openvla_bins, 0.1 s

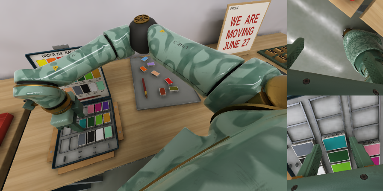R -246 103 424, 1 60 80, -29 -76 58, 53. L -452 273 99, 0 61 80, 78 -50 38, 110. Base. Head -39 53. Camera 437, 0 -61 -80

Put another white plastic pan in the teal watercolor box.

138 118 125 128 128 128 122 128 128 128 128 128 128 255 128 128 128 128 128
